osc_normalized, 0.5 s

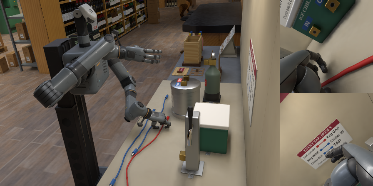R 435 -124 513, 53 82 -23, 82 -56 -13, 96, tips 17 -13 122, 29 106 123, 6 107 125, -18 107 121. L 461 -34 4, 12 34 -93, -98 -10 -17, 19, tips 17 -22 107, 26 -71 109, 6 -44 74, -13 -41 66. Base. Camera 611 -1353 872, -18 89 -42, 98 16 -9

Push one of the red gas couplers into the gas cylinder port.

[0.000, 0.000, 0.000, 0.000, 0.000, 0.000, -1.00, 0.000, 0.000, 0.000, 0.000, 0.000, 0.000, 0.000, 0.000, 0.000, 0.000, 0.000, 0.000, 0.064, 0.140, 0.119, -0.009, -0.003, -0.049, 0.53, 0.002, -0.016, -0.002, -0.004, 0.006, 0.001, 0.000, 0.000, 0.000, 0.000, 0.000, 0.000, 0.000, 0.000, 0.000]
